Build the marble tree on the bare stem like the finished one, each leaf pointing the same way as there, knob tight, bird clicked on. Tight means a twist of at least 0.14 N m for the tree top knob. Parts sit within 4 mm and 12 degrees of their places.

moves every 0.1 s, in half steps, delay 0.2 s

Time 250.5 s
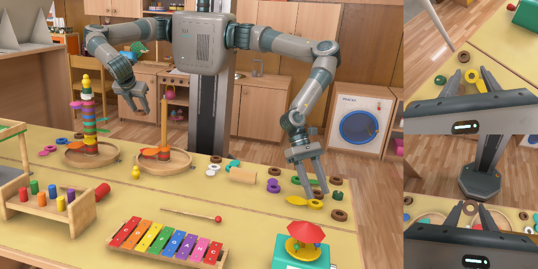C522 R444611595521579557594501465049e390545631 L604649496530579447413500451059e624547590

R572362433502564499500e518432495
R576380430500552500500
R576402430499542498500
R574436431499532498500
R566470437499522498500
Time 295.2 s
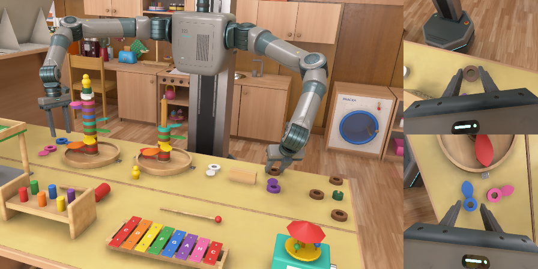C522 R350650610511599491436500424059e344542691 L579658558494579561599500510048e612559583

L497482502500500500490
L492468503
L476440504
L459412507e509454499
L435388508
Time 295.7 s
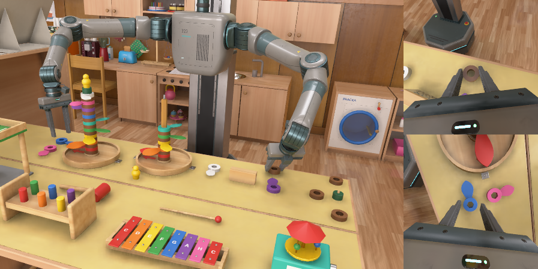C522 R350650610511599491436500424059e344542691 L579656558494579561599500510048e613558583

L416374512
L400370514
L391370515
L385374517e467450477
L382378516
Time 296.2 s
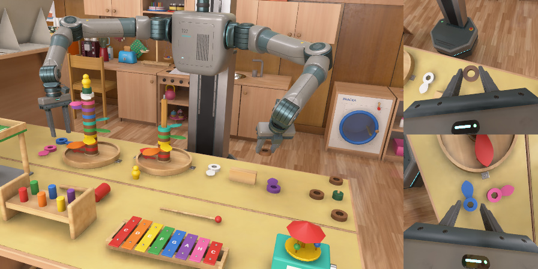C522 R350650610511599491436500424059e344542691 L566635559494579561599500510048e614548583

L379380518
L378382517
L375386516
L372390519e420450465
L367394519
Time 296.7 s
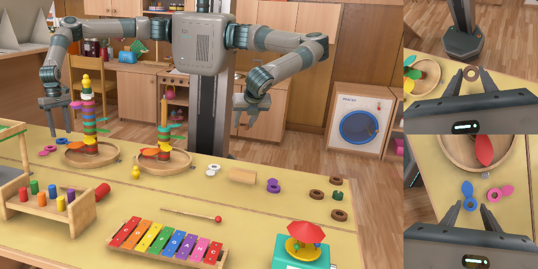C522 R350650610511599491436500424059e344543691 L542610562494579561599500510048e607538578

L363398517
L359406518
L356414520
L351426521e375462475
L351438521
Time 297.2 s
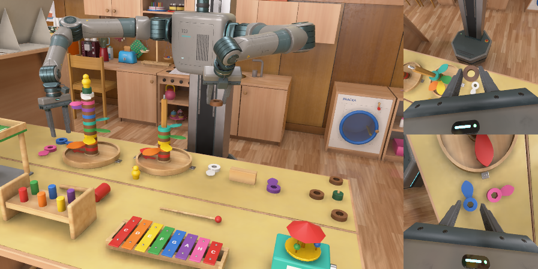C522 R350650610511599491436500424059e344542691 L515589565494579561599500510048e589528572

L357454519
L366470518
L380488517
L398506515e400506496
L422522510e421512499
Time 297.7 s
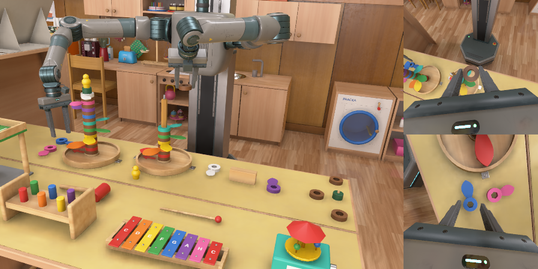C522 R350650610511599491436500424059e344542691 L486578568494579562600500510048e565522568

L444530507
L467532506
L483528504
hold
L501508502
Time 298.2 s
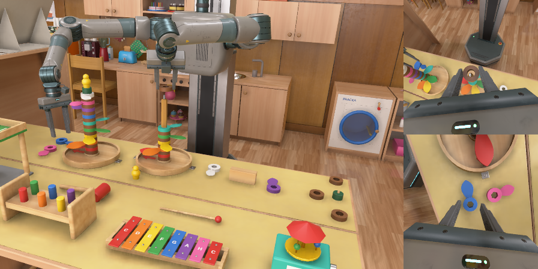C522 R350650610511599491436500424059e344542691 L469581570494578562599500510048e550524567

hold
hold
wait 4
L506498501
hold
hold
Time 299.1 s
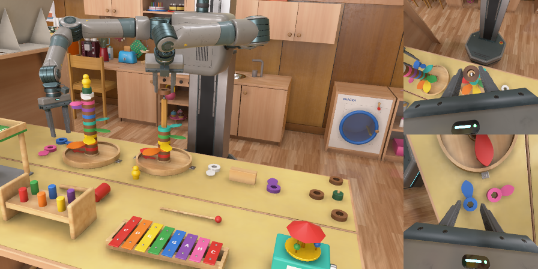C522 R350650610511599491436500424059e344542692 L469584570494579561599500510048e549525567

hold
hold
R501514502 L501506504
R501532502 L502514506
R503542501 L502522506
R503540501 L502524503
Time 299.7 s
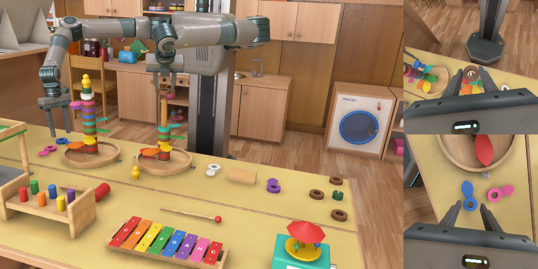C522 R350651610511599491436500424059e344543691 L469584570494579561599500510048e550526567

R503528501 L502524503
R503518501 L502524503
R503508501 L502528503
R503504501498500501460 L503536501
R501500502498500501460 L503556501e492526498
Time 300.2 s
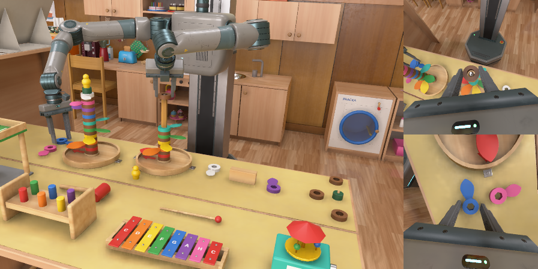C522 R350658611511599491436500423059e345547689 L469589571494579562599500510048e550528567

R501496502500500500460 L503576501
R501494502500500500490 L501592502
R501490502500500500490 L503600501
R506480501500498500490 L503592501
R512466504500496500500 L503578501
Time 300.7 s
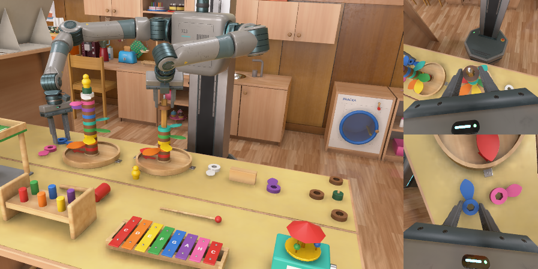C522 R350659611511599491436500423048e345547690 L469601571494578562599500510048e549534566

R535438508500486500500 L501558502
R557412512500476500500 L501540502
R583390518500464500500e495438518 L503522501
R605380522500454500500 L503510501498500501510
R622378522502448499500 L503502501
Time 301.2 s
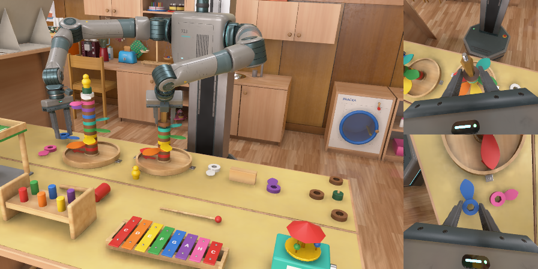C522 R354651611511599491440500420048e344543692 L469616571494578562599500510048e548544566

R631382524502444499500 L503498501
R636384520502440499500 L501494502
R638386516502438499500e516442467 L503492501
R641388509502436499500e523440450 L505482489
R643390503503434501500e533438431 L512472475500498500500
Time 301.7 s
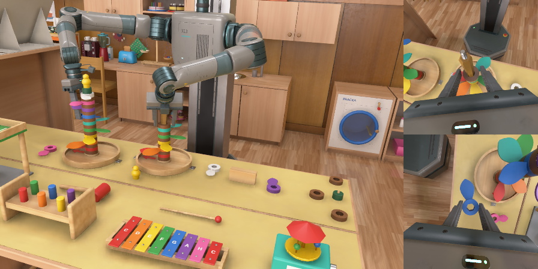C522 R377628615513599495472499404048e344530694 L469618571493579561599500510058e548544566

R643392496503434501500e541442418 L530458448497492499500e509476499
R645392487502432499500e549440410 L552452427497484499500e533470499
R642396477502432499500e560440400 L588460417496472498500e577472498
R642400467502430499500e571440392 L619476415494462499500e618482501
R642406455502428499500 L642500423494454499500e648494509
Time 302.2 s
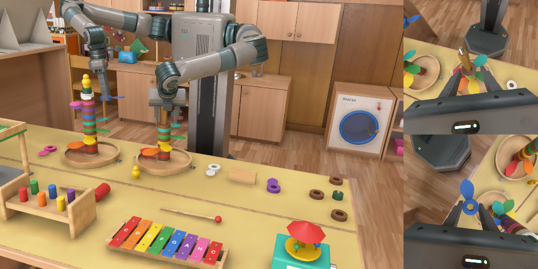C522 R405606615513599502517500401048e350518682 L472612564492579560599500514058e550541566

R641412443500428500500 L653518433493450497500e660500520
R638422429500426500500 L657530442493448497500e663504531
R634432416499426498500 L659536448493448497500e657508540
R629444405499426498500 L658540451492448496500
R625456399499426498500 L659542453494448495500
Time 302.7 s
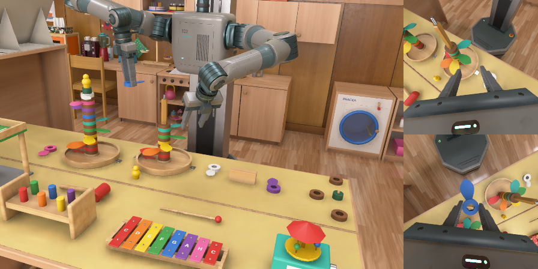C522 R433587605510599509562501422048e367506659 L499612549475582552590500543058e579538568

R615470396499430498500 L659542453494448495500
R602482398499436498500e632518403 L659542453495448493500e612514556
R586498406497444499500 L661544451495448493500e600510557
R569510418497452499500 L659544453495448493500
R552522435497464499500 L661542451495448493500
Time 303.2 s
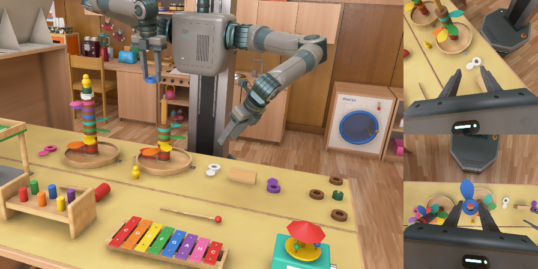C522 R458578585505599514592500462048e393507636 L531621538461585536569500573058e608541579

R536530450498474501500 L661542451495448493500
R522532468498484501500 L663542450496448491500e558514548
R510528483498490501500 L663544450496448491500e545516537
R504518495 L664546452496448491500e534514528
L661548451497448492500
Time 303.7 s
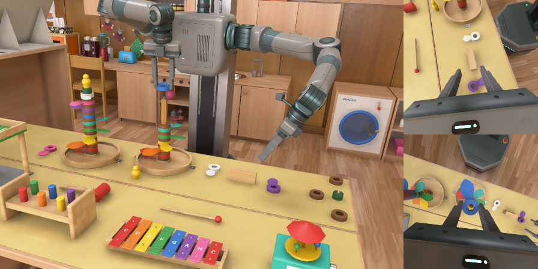C522 R469583571502599515599500486048e410512625 L564630528454587519538500593058e625544591

L653548454499450491500
L640550459499454491500
L613550466498464494500
L587550474498472494500
L555544484499482496500
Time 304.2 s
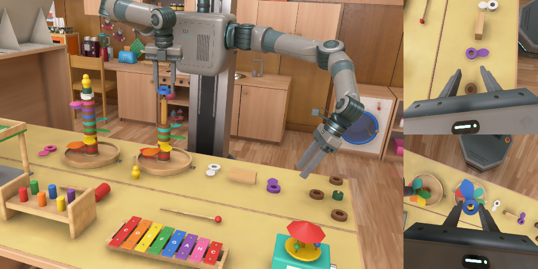C522 R469585570501599514599500489048e411514624 L596640518455590502503499600058e631547596

L531536493
L515522497499494498500
hold
hold
hold
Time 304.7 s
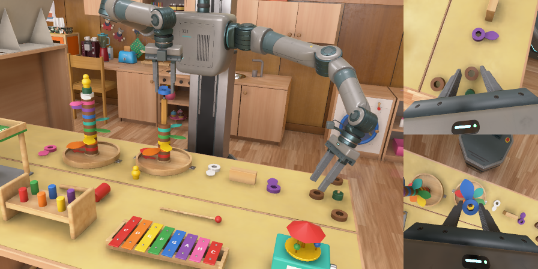C522 R469585570501599514599500489048e411514624 L608649514458590496490500599058e628553595

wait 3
R497498502 L495496503
L493494505
hold
R498498504
hold
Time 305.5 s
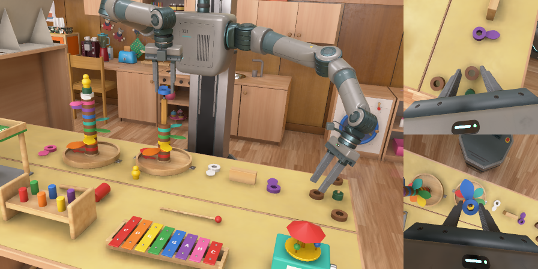C522 R469585570501599514599500489048e411514625 L608650514458591496489500599058e629553595

hold
hold
R498508501 L499514503
R498516501 L499532503
R498524501 L499542503
R499526503 L498540501
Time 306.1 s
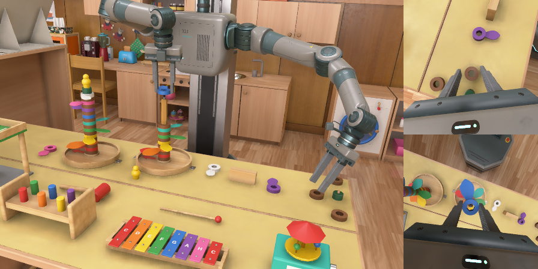C522 R469586570501599514599500489048e411514625 L608651514458591496489500599058e629553595

R499526503 L498528501
R498526504 L498518504
R498536501 L499508503
R498550501 L499502503500500500460
R499574503 L499498503500500500460
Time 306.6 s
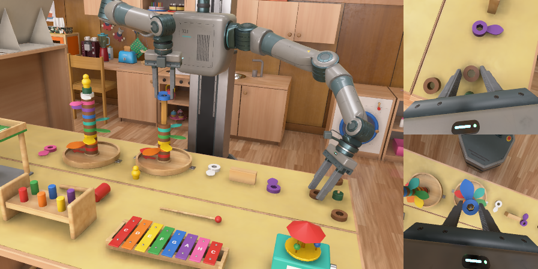C522 R469591570501599514599501489048e411517624 L607658514458591496489500599058e626558593

R498594504 L498494501500500500460
R499596503 L499494503500500500490e490496492
R498588504 L498490504500500500490e493494493
R499566503 L496480505499500498490
R498546504 L487464506500502500500
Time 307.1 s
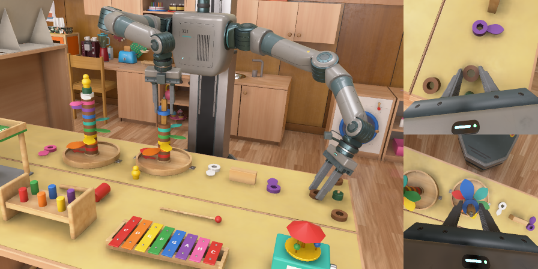C522 R469607570501599514599500489048e410526622 L608658514458591496489500599048e625558593

R499526503 L470438513500504500500
R499512503498500501511 L447414522500506500500
R499502503 L422394535500508500500
R499496503 L402382541500510500500
L387380547501512502500
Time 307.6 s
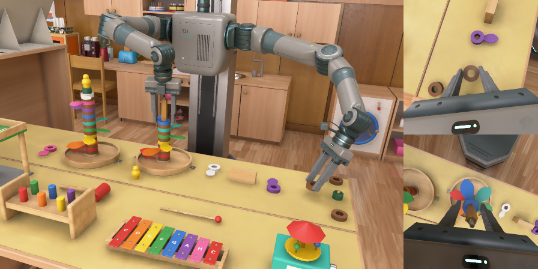C522 R469616570501599514599500488059e410531622 L602648516458591496491500600048e629551595

R498492501 L379382550501514502500
R495482493e503502501 L374388553501516502500e511462512
R491466484e512486496 L371392556500516500500
R474444467502500499500e514472500 L369394557500514500500
R454424452502502499500 L366396556501514502500
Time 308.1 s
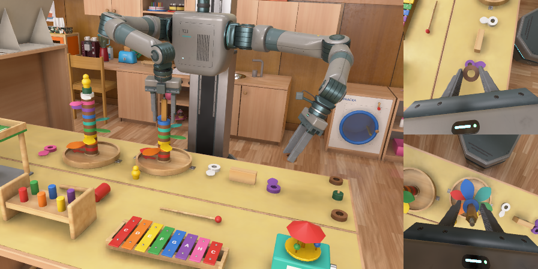C522 R469614570501599514599501489059e410531622 L579625525458591500500500600048e637542602

R421412443502504499500 L366398556501514502500
R395410439502506499500 L365402558501516502500
R369418445502508499500 L362404557500516500500
R354428455502510499500 L360408558500516500500e448456453
R345438469501512502500 L359412559501516502500
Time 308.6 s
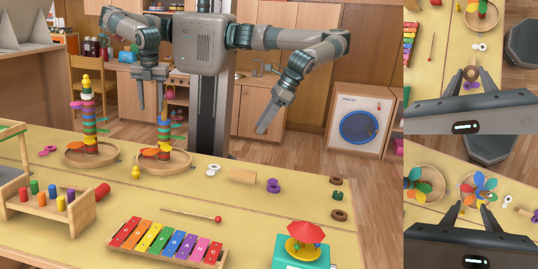C522 R456599559502599515599500486059e411525622 L552605536458591504510500599048e635535600

R337444482500514500500 L357416560501516502500
R335454498498516501500 L355422562501516502500
R332460510498516501500 L353428561500516500500e414452443
R332468524497518502500 L349436563500516500500e404448443
R333476536497520502500 L348442565500516500500
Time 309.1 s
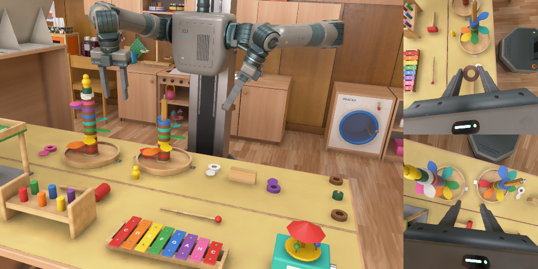C522 R424588554504599516597499477059e403521626 L524589547459591509521500598048e623527591

R335486546495522503500 L346452566501516502500
R337498557495522503500 L345460564501516502500
R342512564495522503500e404502572 L353474561499516503500e379468455
R347526570495520503500e407510577 L365484558499514503500
R354546574495520503500e412520576 L382498551498512501500
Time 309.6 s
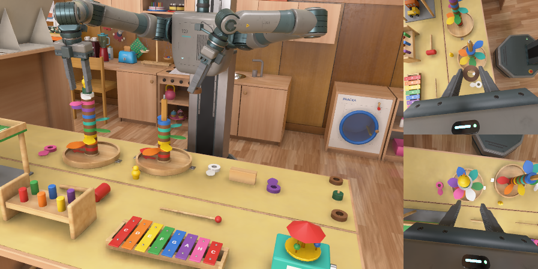C522 R390584561505599512593500464059e385520637 L493579560460591514532500595048e602517579

R366566576497518502500 L397510545500510500500
R379590574498516501500 L419522534500508500500
R395610570500514500500 L439528525501506502500
R411628564500512500500 L463530516
R429640559502508499500 L482526510
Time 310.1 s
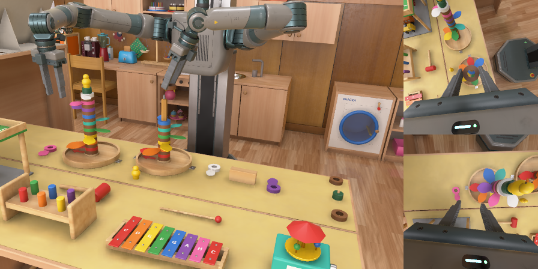C522 R362597575505599509588500452059e366524653 L471580568462591517539500592048e582513573

R442648553502506499500 L493516505498502501500
R453652548502504499500 L499508503
R464648540502502499500e497582499
R474638533503502501500e507576493
R483618524503500501500e514568485
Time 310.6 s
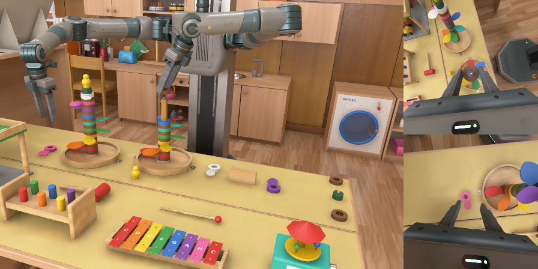C522 R348626586507599510585500447059e358539662 L467584570461591517541500591048e577515571

R491598518e515558487
R495572513500500500500
R498548508500500500500
R499526506
hold
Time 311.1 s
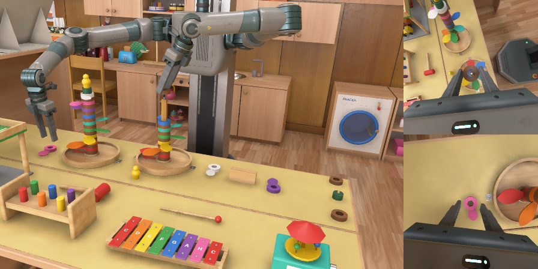C522 R345648590507599512585500447059e359552661 L467584570461591517541500591048e577515571

hold
hold
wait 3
R504496499 L503500501
L506500501
hold
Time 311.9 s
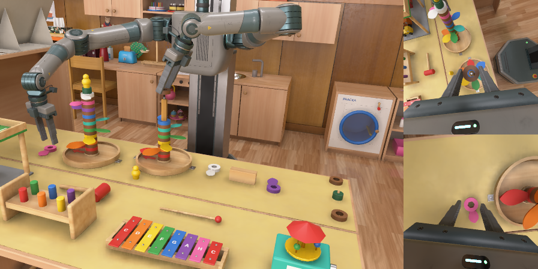C522 R345650590507599512585500447059e360554660 L467584570461591517541500591048e577515571

hold
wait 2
L499506503
L499514503
L499522503
L500524500
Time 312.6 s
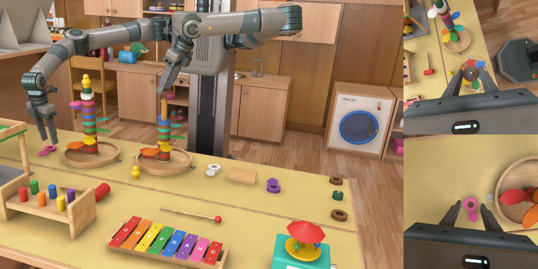C522 R345650590507599512585500447059e360554660 L467585570461591517541500591048e578515571

L501524502
L501526502
L501532502
L501542502
L501562502e490530492
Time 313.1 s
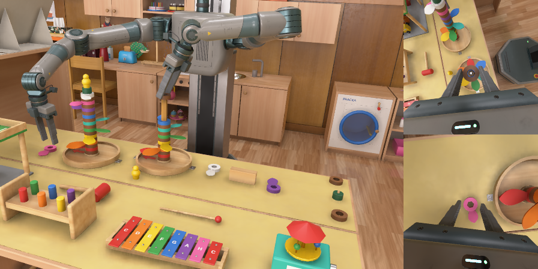C522 R345650590507599512585500447059e360554660 L467590570461591517541500591048e577518570

L501578502e489538491
L503584501e489542491
L503578501e487540492
L503560501e488532494
L501542502e489524495
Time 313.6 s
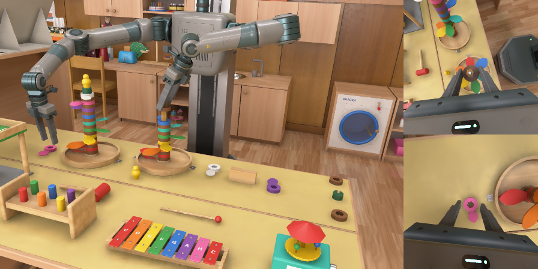C522 R345650590507599512585500447059e360554660 L467602570461591517541500591048e576523569

L501522502e492520496
L501512502500500500510e493512497
L501502502
L501498502
L501494502
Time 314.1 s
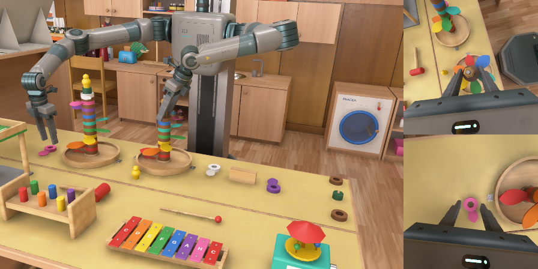C522 R345650590507599512585500447059e360554660 L467611570461591517541500591059e575528568

L503492501
L512484496
L526474492
L551460479500504500500
L579454467500510500500
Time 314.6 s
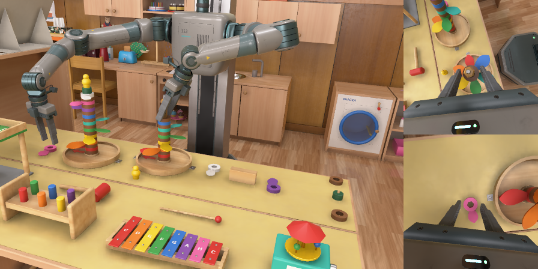C522 R345650590507599512585500447059e360554660 L467610570461591517541500591058e576527568

L610464455500522500500
L632482445500534500500e588516524
L644510441500542500500
L646530440500548500500
L644550441500552500500
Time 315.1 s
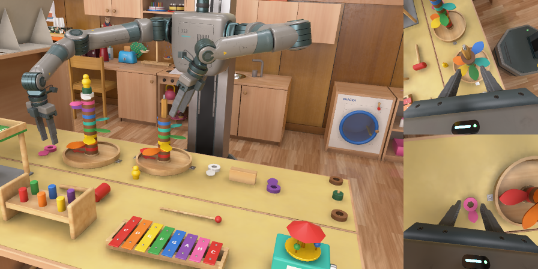C522 R345650590507599512585500447059e360554660 L484604563463591521550500587058e589528572

L643560442500556500500
L644564444500558500500e518542505
L645566443499558498500e508536502
L647568442499558498500e502534499
L646568440499556498500e492536496
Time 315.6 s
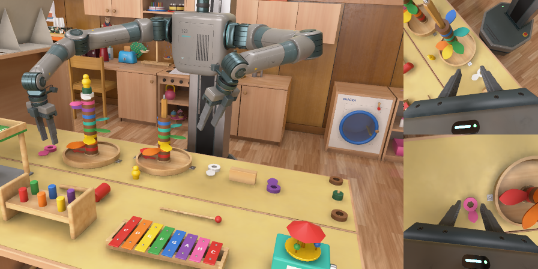C522 R345650590507599512585500447059e360554660 L513613550472590533577501564058e601536576

L646570440499556498500e485538493
L646570440499556498500e479538490
L645570438499558498500e466538487
L641570441499556498500
L629568444498552497500
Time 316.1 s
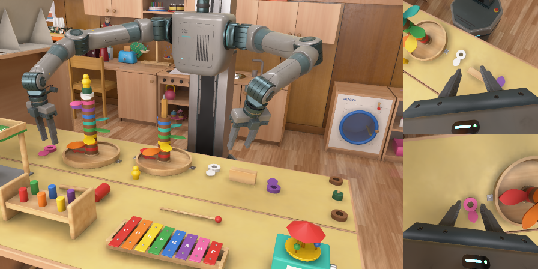C522 R346650590507599512585500447059e360554660 L542627538487590541596501529058e601543576

L615570452498546497500
L592568460498536497500
L567562470496528498500
L543552482496518498500
L522538490
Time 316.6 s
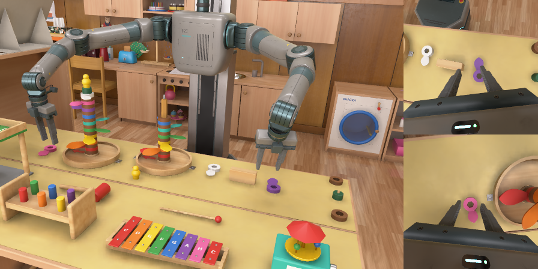C522 R345650590507599512585500447059e360554660 L567642527501590543600501496058e595552574

L509524496499506498500
hold
hold
hold
hold
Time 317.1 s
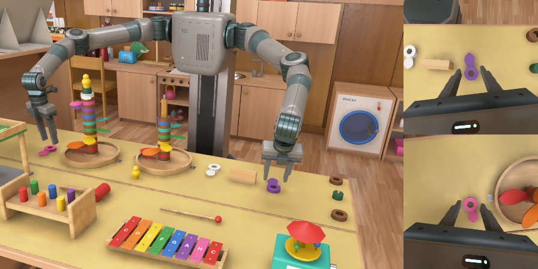C522 R346650590507599512585500447059e360554660 L573650524505590542599500487058e591557573

hold
hold
L499496503
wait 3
L499514503
L498532504
L498542504
L499540503
